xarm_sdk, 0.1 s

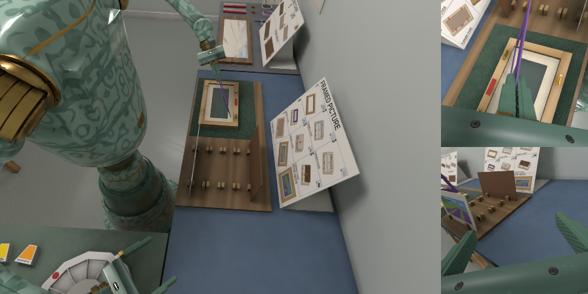R 275 -386 139, 72 67 -18, 68 -73 1, 110. L 375 329 169, 38 -58 -72, -93 -21 -31, 1. Base. Camera 412 -511 799, -1 60 -80, 100 7 4
right.set_servo_cartesian([275.5, -385.6, 139.1, 176.6, -79.7, 46.3])
right.set_gripper_position(850)
left.set_servo_cartesian([375.5, 329.3, 168.6, -156.5, -38.1, -91.9])
left.set_gripper_position(8)
base.move(0.0, 0.0, 0.0)

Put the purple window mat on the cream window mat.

right.set_servo_cartesian([275.9, -385.7, 138.8, 176.7, -79.7, 46.1])
left.set_servo_cartesian([375.7, 329.8, 167.5, -156.3, -38.1, -91.9])
left.set_gripper_position(1)
base.move(0.0, 0.1, 0.0)
